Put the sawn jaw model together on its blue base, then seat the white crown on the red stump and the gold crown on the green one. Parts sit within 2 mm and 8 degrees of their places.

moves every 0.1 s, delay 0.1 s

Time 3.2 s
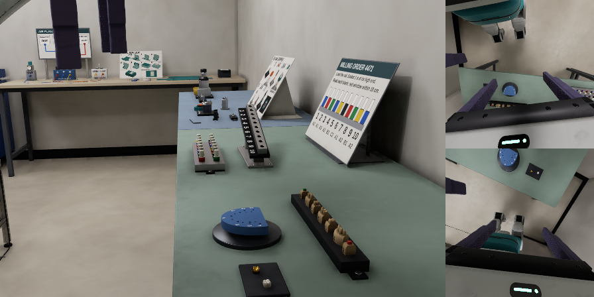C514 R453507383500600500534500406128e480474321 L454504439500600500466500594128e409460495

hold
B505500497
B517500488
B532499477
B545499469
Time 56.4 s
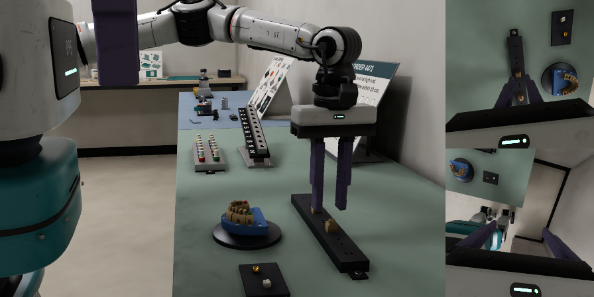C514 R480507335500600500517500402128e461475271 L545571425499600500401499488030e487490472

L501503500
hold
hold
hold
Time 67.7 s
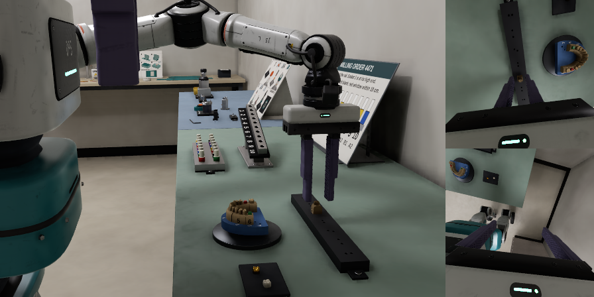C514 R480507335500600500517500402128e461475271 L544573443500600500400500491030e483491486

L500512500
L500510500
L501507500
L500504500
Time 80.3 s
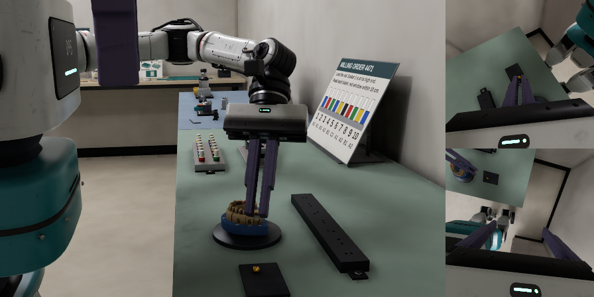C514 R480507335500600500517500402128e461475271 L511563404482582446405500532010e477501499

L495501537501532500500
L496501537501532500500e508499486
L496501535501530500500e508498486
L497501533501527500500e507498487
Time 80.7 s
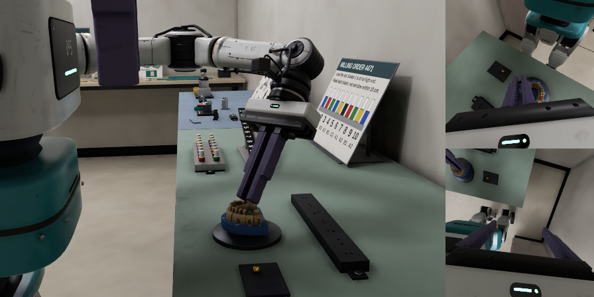C514 R480507335500600500517500402128e461475271 L509563420458581460431501573010e480504496

L498501530502524499500
L499501526502521499500
L499502520501516500500
L499504514500511500500
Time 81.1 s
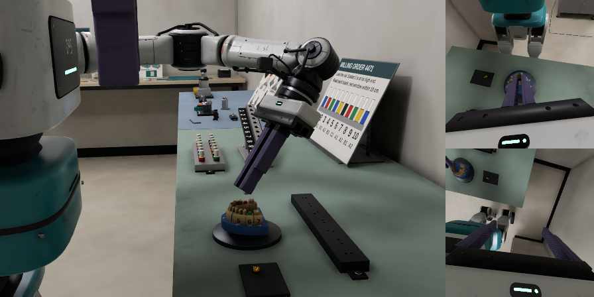C514 R480507335500600500517500402128e461475271 L507564433447582478462500592010e482503492

L500507507501506500500
L500509502
L500507499
L500504500
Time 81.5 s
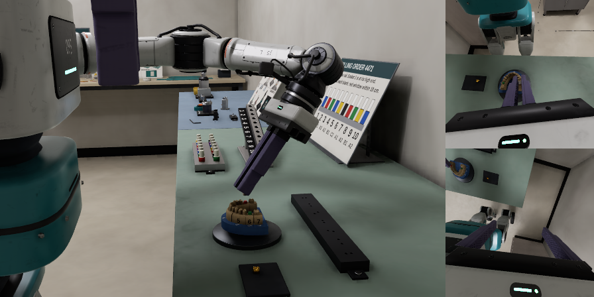C514 R480507335500600500517500402128e461475271 L507566437444582484472499596010e483504490

L500502500
hold
hold
hold
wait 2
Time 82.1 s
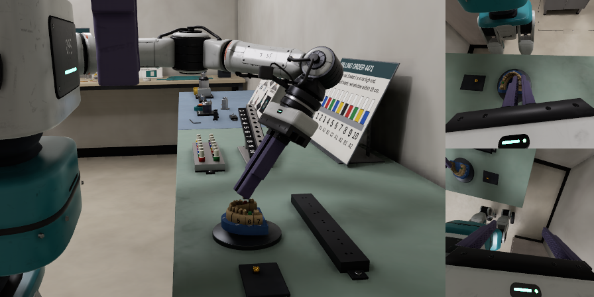C514 R480507335500600500517500402128e461475271 L507567437445582484472499596010e483505490

hold
L501501500
L501502500499500499500
L500503500
L500504500
L500505500
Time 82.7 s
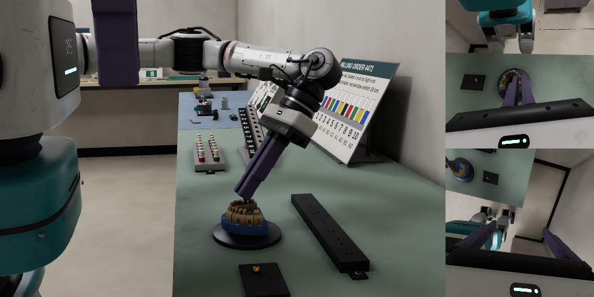C514 R480507335500600500517500402128e461475271 L507568437445582483472500596010e483505491

L500505500
L500503500
hold
hold
L500502500500500500514
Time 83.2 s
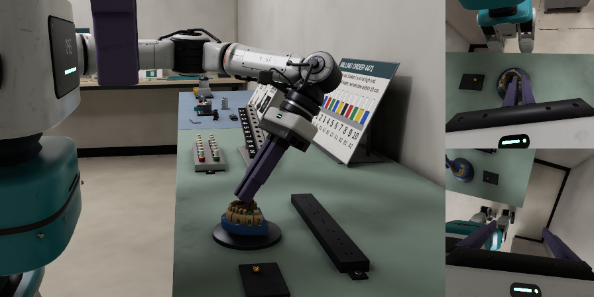C514 R480507335500600500517500402128e461475271 L507570437445582483472501596010e483506490

L500502500500500500507
hold
hold
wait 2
L500499500
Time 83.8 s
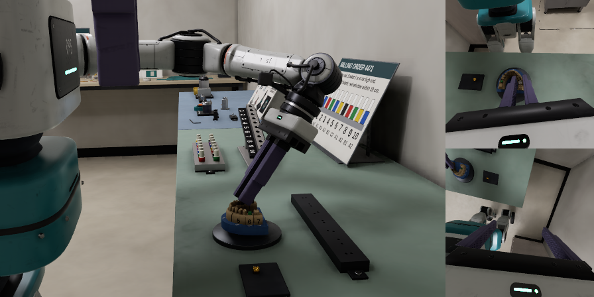C514 R480507335500600500517500402128e461475271 L507570437445582483472500596017e483507490

L501497500
L501494500
L500491499
L499489498500499500505
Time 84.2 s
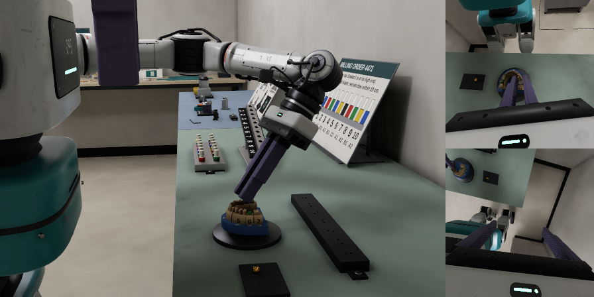C514 R480507335500600500517500402128e461475271 L508568437445582483472501596017e483506490

L500492492500494500500
L501497484500488500500
L501499474500481500500
Re500500501 L501499465500474501500e496498509
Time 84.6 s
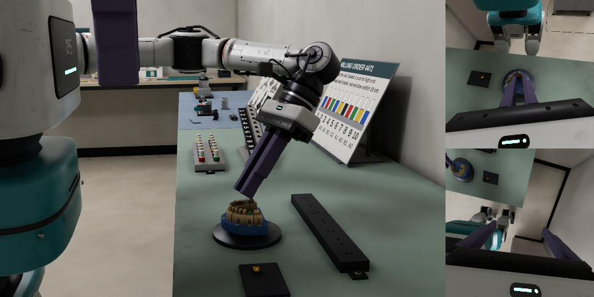C514 R480507335500600500517500402128e461475271 L508566432448582477459500591017e482505491

L502500459500469500500
L503500456500466500500
L504499454499465500500
L505501455499465500500
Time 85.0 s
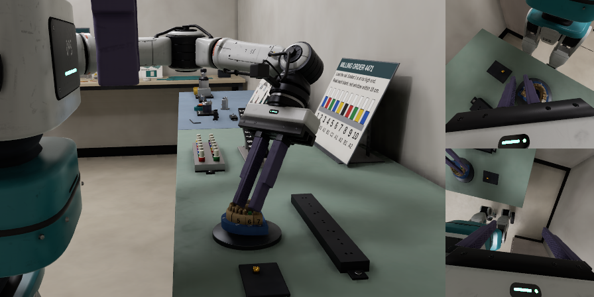C514 R480507335500600500517500402128e461475271 L509566414464582456422500563022e480504495

L505506459499467500500
L504512464499471500500e499493501
L503518472500477500500
L503520481500484500500
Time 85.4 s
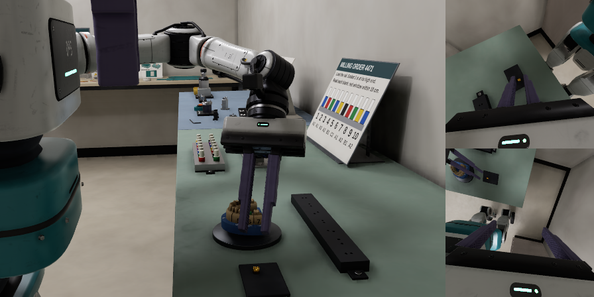C514 R480507335500600500517500402128e461475271 L511570397487582444402499521022e479502497

L502518490499491499500
L500515497
L500509500
L500505500
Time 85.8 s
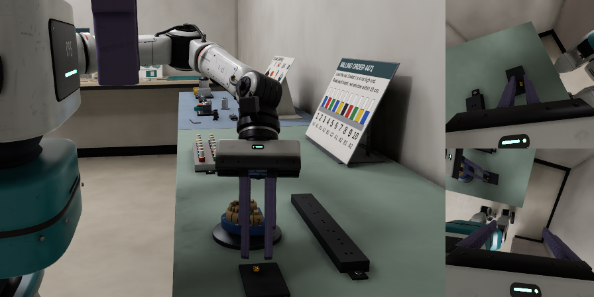C514 R480507335500600500517500402128e461475272 L511577393495582443400500510022e480503495

hold
hold
hold
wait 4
L499502501500502501500
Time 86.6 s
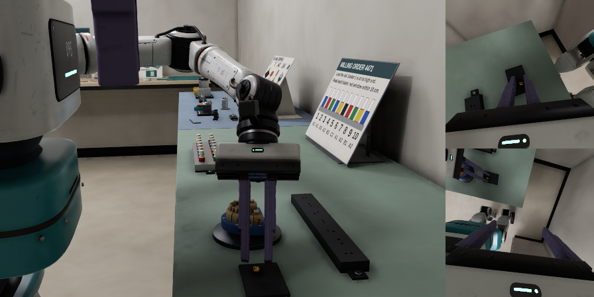C514 R480507335500600500517500402128e461475271 L511577393495582443400500510022e480504495

L498504501
L499506501500501500500
L500507500
L500506500
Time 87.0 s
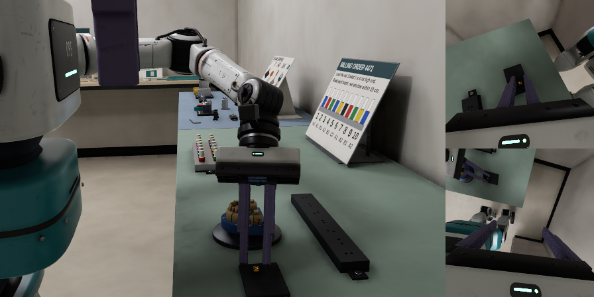C514 R480507335500600500517500402128e461475271 L511579393493582443401500512022e480505495

L500504500
hold
hold
L500500500500501500478
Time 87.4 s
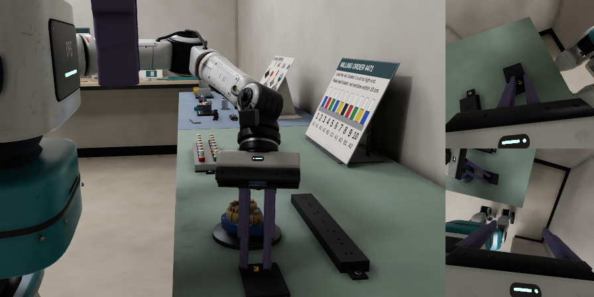C514 R480507335500600500517500402128e461475271 L511581393493582443401500512022e480506495

hold
hold
hold
hold
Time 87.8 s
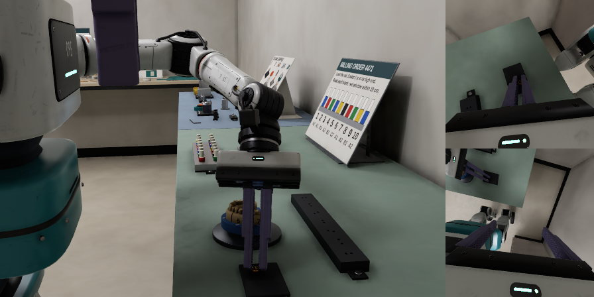C514 R480507335500600500517500402128e461475271 L511581393493582443401500513009e480506495

hold
L500496500
L500491500
L500483500
L500476500500499500500
L501473502501496500500
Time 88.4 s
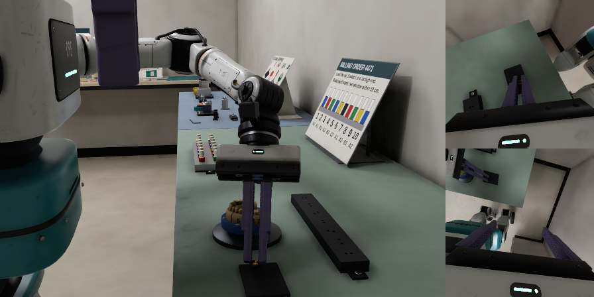C514 R480507335500600500517500402128e461475271 L511577393493582443401500512009e480504495

L501473505500492500500
L501478509500486500500
L502485511500481500500e487474514
L503492513500478500500
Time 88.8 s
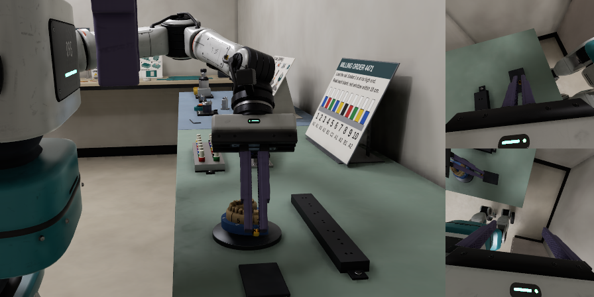C514 R480507335500600500517500402128e461475271 L511566395500582443400500499009e477496499

L503498516500475500500
L502500518500472501500
L501500519500471501500e488479506
L501500520501469501500e493495506
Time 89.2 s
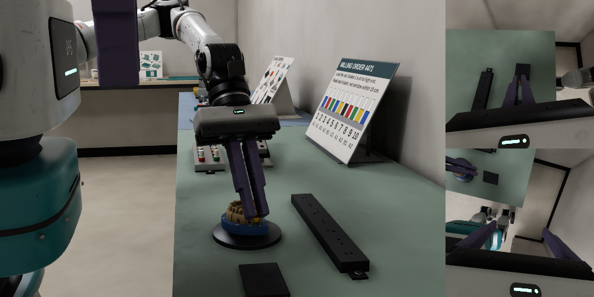C514 R480507335500600500517500402128e461475271 L512564402521582447407500462009e471484504

L502500522501468500500e497503504
L503500522500467500500e500502502
L503500522499468500500e503501496
L502500521500470500500e507500492
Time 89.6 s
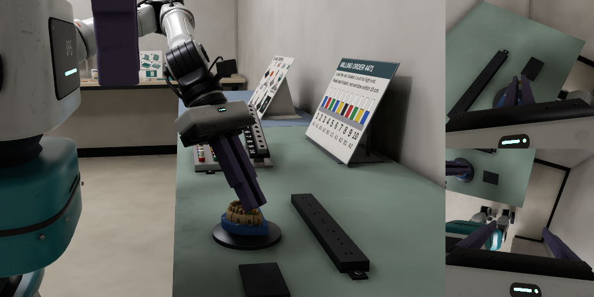C514 R480507335500600500517500402128e461475271 L513564411543582463435500424009e469483506

L501500520500472500500e509500489
L500500518500475500500e509499487
L499501516500478500500
L499502512501483500500
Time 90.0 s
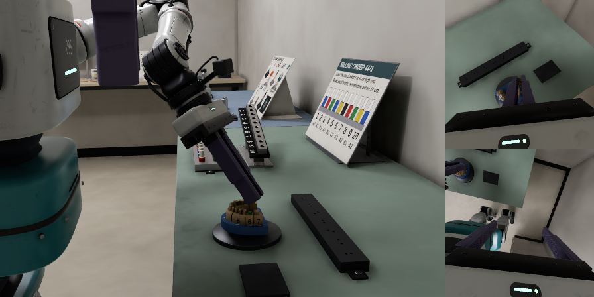C514 R480507335500600500517500402128e461475271 L513564420555582483472499404009e472483502

L500504508501489500500
L500506504500494500500
L500508501
L500507500
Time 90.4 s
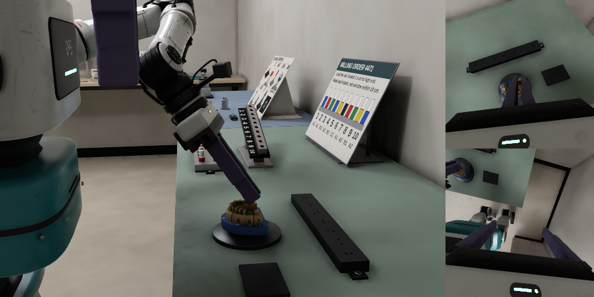C514 R480507335500600500517500402128e461475271 L513565424557582494490500400009e474484499

L500505500
hold
hold
hold
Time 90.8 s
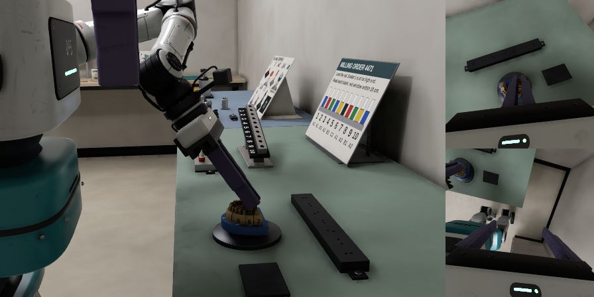C514 R480507335500600500517500402128e461475271 L513567424557582494490500400009e475486498

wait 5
L500502500
L500503500
L500504500
L500505500
L500505500
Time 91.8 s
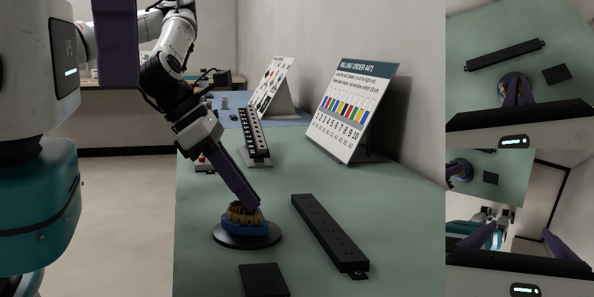C514 R480507335500600500517500402128e461475271 L513568424557582494490500400009e475487498

L500504500
hold
hold
L500500500500500500500
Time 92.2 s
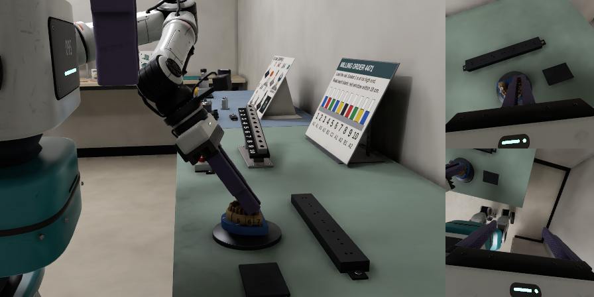C514 R480507335500600500517500402128e461475271 L513570424557582494490500400009e476488498

hold
hold
hold
L500500500500500500514
L500500500500500500508
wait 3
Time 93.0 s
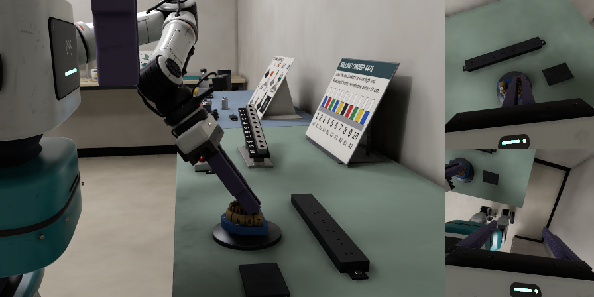C514 R480507335500600500517500402128e461475271 L513570424557582494490500400019e476488498

hold
hold
L500498500
L500496500
L499488501
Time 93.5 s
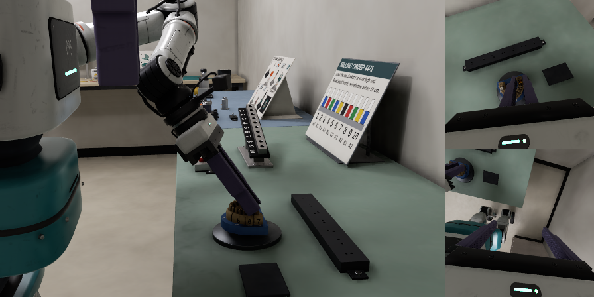C514 R480507335500600500517500402128e461475271 L513569424557582494490500400017e476488498

L497480501500500501540
L494473501500500501540
L492469500500500500540e489478503
L489465501500500500540
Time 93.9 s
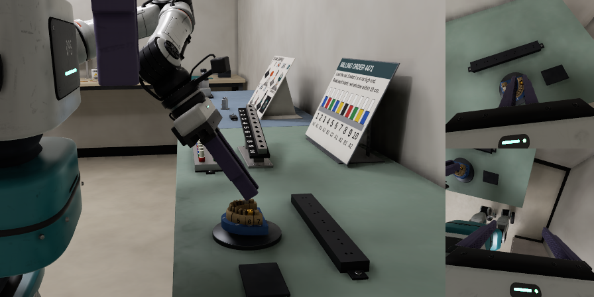C514 R480507335500600500517500402128e461475271 L511561424557582494490500400017e473483500

L488462501500500500540
L489466501500500500540
L491473501501500500540
L494483500501500500540
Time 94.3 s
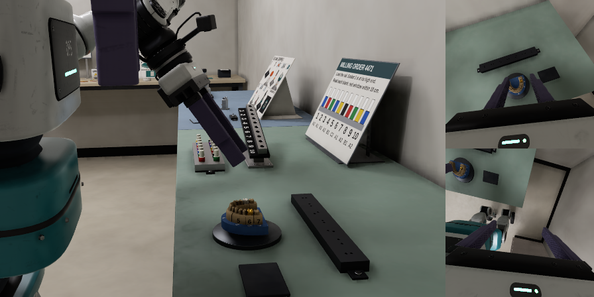C514 R480507335500600500517500402128e461475271 L506545425557582494490500400057e467473502

L498491501500500500540
L500496501500500500540
L500498500500500500531
hold
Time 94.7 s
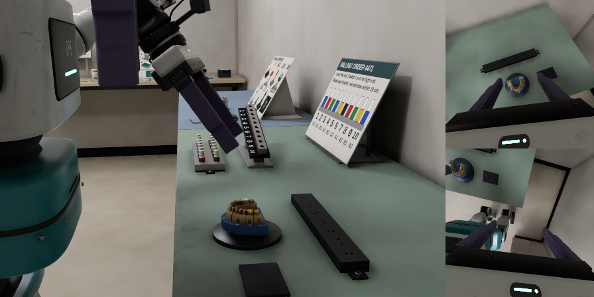C514 R480507335500600500517500402128e461475271 L505540425557582494490500401102e465471503

hold
hold
hold
hold
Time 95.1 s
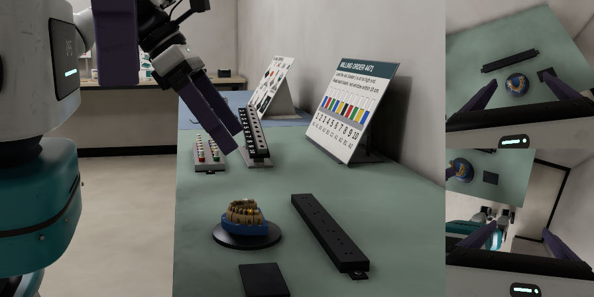C514 R480507335500600500517500402128e461475271 L505540425557582494490500401128e465471503

hold
hold
hold
hold
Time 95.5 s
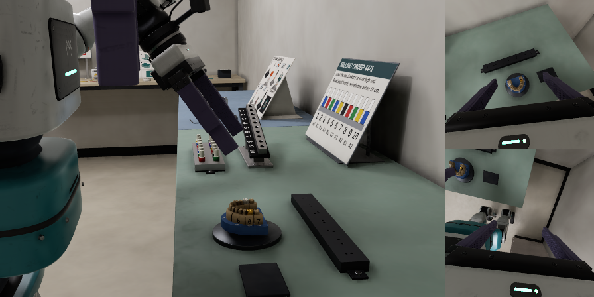C514 R480507335500600500517500402128e461475271 L505540425557582494490500401128e465471503

hold
hold
hold
hold
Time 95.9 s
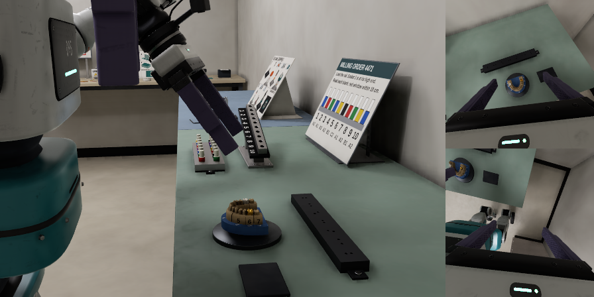C514 R480507335500600500517500402128e461475271 L505540425557582494490500401128e465471503

done
